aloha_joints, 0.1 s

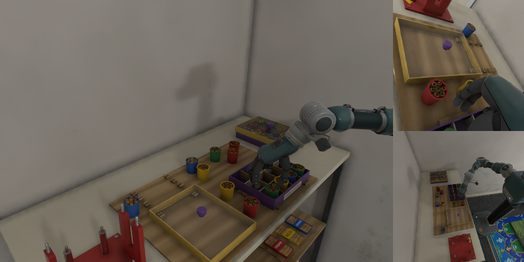R joints 44 67 -52 125 68 -58 8, 456 -159 939, 0 1 -100, 71 70 0, 53, tips 15 13 124, 23 81 126, 6 80 126, -10 40 63, -21 39 58. Torso joints 708. Base. Camera 138 457 1412, 64 -64 -43, -70 -71 2
[0.774, 1.171, -0.910, 2.186, 1.193, -1.016, 0.141, 0.55, 0.015, 0.013, 0.124, 0.023, 0.081, 0.126, 0.006, 0.080, 0.126, -0.010, 0.040, 0.063, -0.021, 0.039, 0.058, 0.708, 0.000, 0.000, 0.000]

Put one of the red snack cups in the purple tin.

[0.815, 1.030, -0.937, 2.203, 1.073, -1.117, 0.262, 0.55, 0.015, 0.013, 0.124, 0.023, 0.080, 0.126, 0.006, 0.081, 0.126, -0.009, 0.040, 0.065, -0.021, 0.039, 0.059, 0.708, 0.000, 0.000, 0.000]
